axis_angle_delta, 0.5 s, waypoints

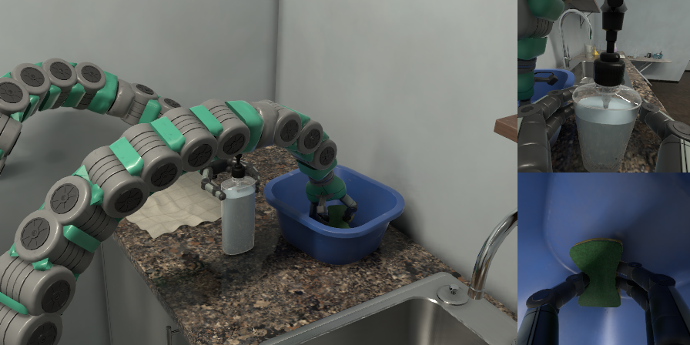R 846 -172 952, 40 2 -92, -64 72 -26, 26, tips 0 -24 145, 12 19 146, -12 19 146. L 618 -86 1070, -3 -98 -18, -100 3 -1, 74, tips 0 49 146, 12 -42 146, -12 -42 146. Camera -149 -1174 1817, 53 71 -47, 81 -59 3

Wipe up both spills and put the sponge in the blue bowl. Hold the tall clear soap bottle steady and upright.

right position: 0.1 -0.1 -0.3; rotation: 0.25 -0.94 0.23 0.4; gripper: 1.1; thumb: 0.0 0.8 -0.2; index: 0.0 -0.6 -0.1; middle: 0.0 -0.6 -0.1
left position: 0.0 0.0 0.0; gripper: 5.9; thumb: 0.0 -0.7 0.0; index: 0.0 0.6 0.0; middle: 0.0 0.6 0.0
